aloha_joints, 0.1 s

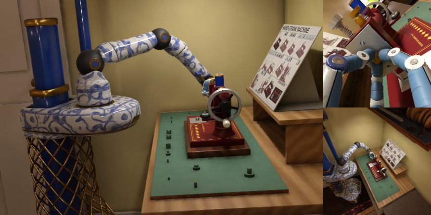R joints -56 72 -9 69 -61 103 -54, 515 202 162, 39 -92 1, -25 -12 -96, 8, tips 0 -12 147, 10 6 146, -11 6 146. Torso joints 518. Base. Camera 968 -1303 482, -41 88 -23, 91 41 -7
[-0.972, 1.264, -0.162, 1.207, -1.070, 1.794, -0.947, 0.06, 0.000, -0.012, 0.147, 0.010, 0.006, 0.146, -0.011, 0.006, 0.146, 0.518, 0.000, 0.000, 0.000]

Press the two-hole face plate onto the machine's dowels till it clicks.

[-0.963, 1.253, -0.167, 1.229, -1.075, 1.778, -0.940, 0.00, -0.002, 0.002, 0.139, -0.003, -0.003, 0.138, 0.005, -0.006, 0.136, 0.518, 0.000, 0.000, 0.000]
